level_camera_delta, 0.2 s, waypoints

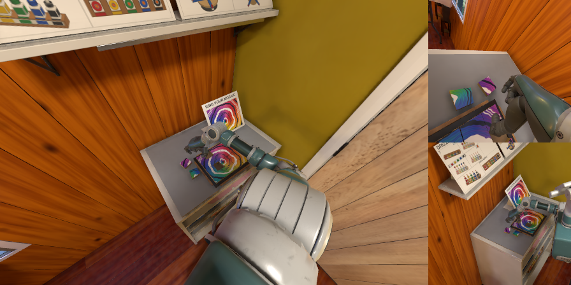R -97 629 451, -2 100 -4, -96 0 30, 34, tips 15 13 110, 15 81 111, 6 43 74, -10 40 66, -21 39 60. Base. Head -53 49. Camera 1557, 0 76 65, 100 0 0

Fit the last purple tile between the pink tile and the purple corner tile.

R453514486504530499501t500500500i500500501m500500500r500500499l500500500 B500500500 E500499
